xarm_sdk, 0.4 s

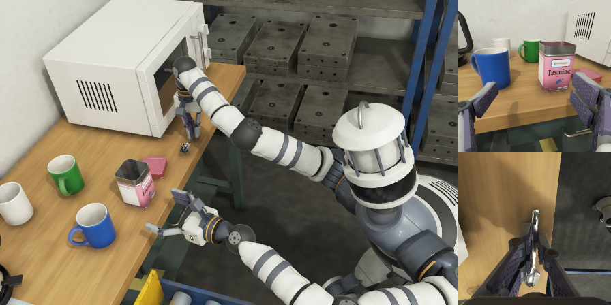R 376 -570 31, 3 2 -100, -72 69 0, 7. L 582 -270 74, 53 -84 -10, -84 -54 1, 100. Camera 693 486 920, -28 -69 -67, -89 44 -8
right.set_servo_cartesian([375.8, -570.5, 30.6, -179.8, 2.0, -133.8])
right.set_gripper_position(48)
left.set_servo_cartesian([582.4, -270.0, 74.2, 175.9, -84.0, -53.4])
left.set_gripper_position(711)

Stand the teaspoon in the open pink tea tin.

right.set_servo_cartesian([394.0, -561.4, 64.8, -169.8, -2.5, -123.4])
right.set_gripper_position(0)
left.set_servo_cartesian([582.4, -269.6, 74.2, 175.8, -84.0, -53.3])
